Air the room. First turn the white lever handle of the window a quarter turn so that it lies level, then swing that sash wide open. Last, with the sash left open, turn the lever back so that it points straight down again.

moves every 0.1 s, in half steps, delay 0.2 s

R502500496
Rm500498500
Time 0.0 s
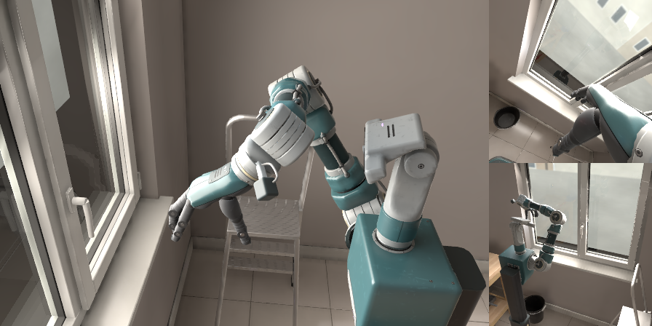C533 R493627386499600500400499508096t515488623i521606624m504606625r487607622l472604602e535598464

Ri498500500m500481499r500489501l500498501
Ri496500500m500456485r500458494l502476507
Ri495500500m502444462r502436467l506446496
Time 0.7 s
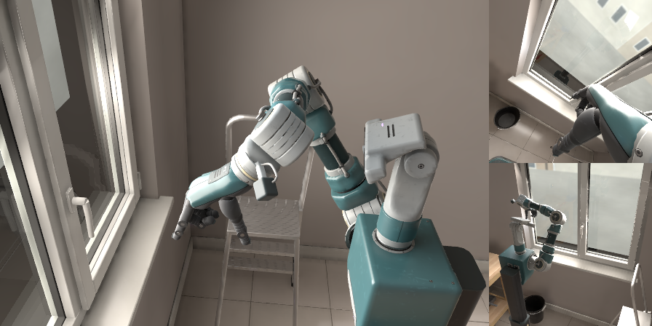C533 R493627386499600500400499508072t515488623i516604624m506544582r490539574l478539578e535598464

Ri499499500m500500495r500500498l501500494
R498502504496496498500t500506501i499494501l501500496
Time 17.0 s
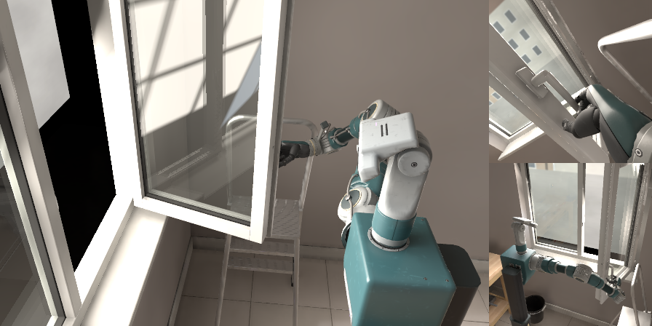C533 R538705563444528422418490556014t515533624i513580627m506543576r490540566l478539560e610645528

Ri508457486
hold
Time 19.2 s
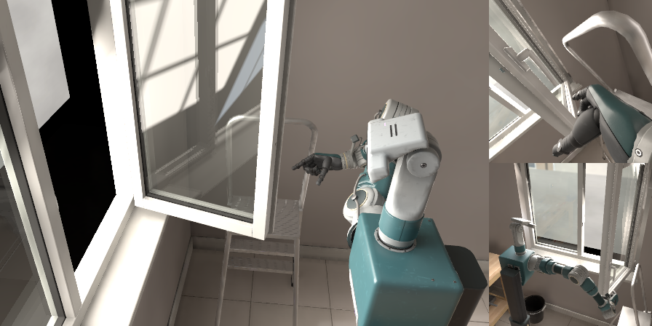C533 R568718565429537440435499576070t515488623i515602625m506544574r490540566l478539560e617641524

hold
hold
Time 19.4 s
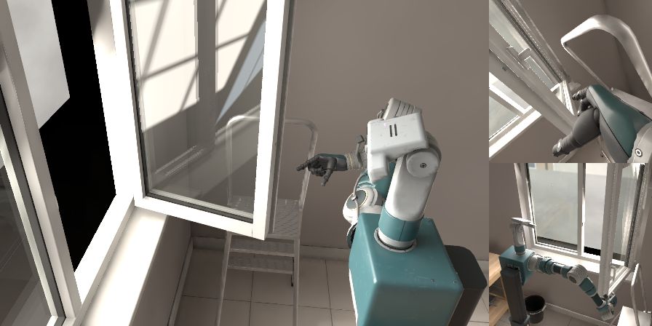C533 R569718565429537440435500576070t515488623i515602625m506544574r490540566l478539560e617640524

hold
hold
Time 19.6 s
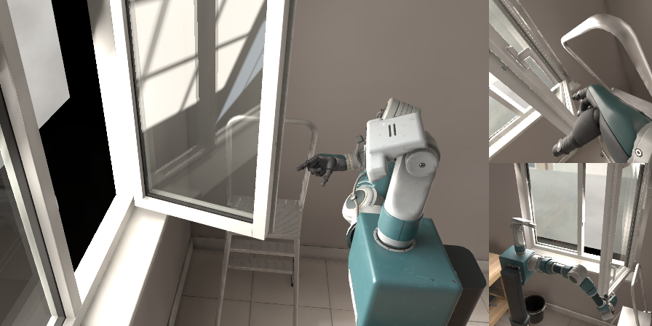C533 R569718565429537440435500576070t515488623i515602625m506544574r490540566l478539560e617640524

R498498498
R496500500
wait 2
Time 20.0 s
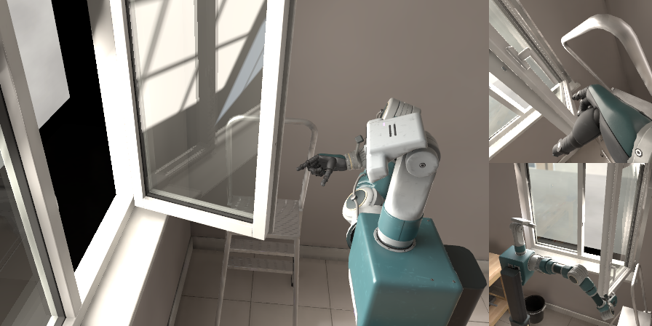C533 R569718565429537440435500576070t515488623i515602625m506544574r490540566l478539560e617640524

R496498498
hold
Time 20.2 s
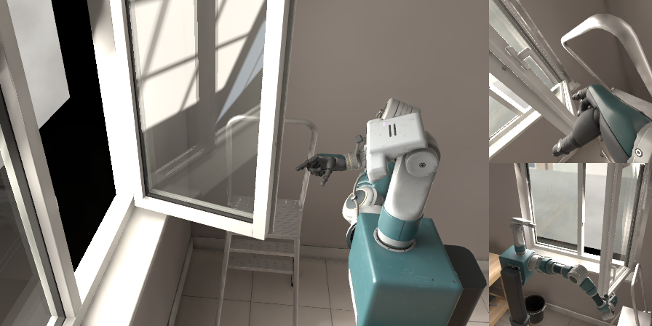C533 R569719565429537440435500576070t515488623i515602625m506544574r490540566l478539560e617641524

hold
hold
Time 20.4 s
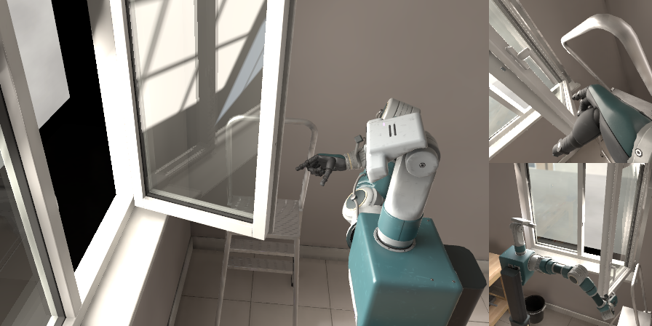C533 R568718565429537440435500576070t515488623i515602625m506544574r490540566l478539560e617640524

hold
hold
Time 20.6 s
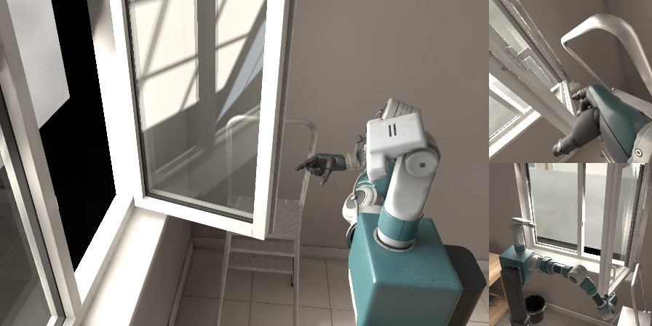C533 R568718565429537440435500576070t515488623i515602625m506544574r490540566l478539560e617640524

hold
hold
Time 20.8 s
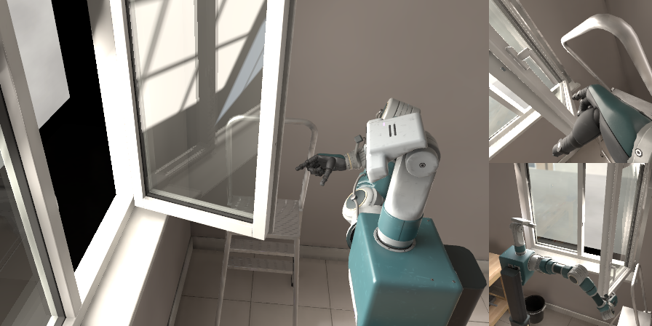C533 R569718565429537440435500576070t515488623i515602625m506544574r490540566l478539560e617640524

hold
hold
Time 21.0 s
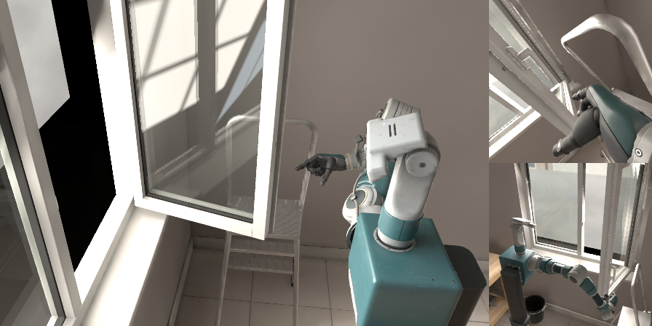C533 R569718565429537440435500576071t515488623i515602625m506544574r490540566l478539560e617640524

hold
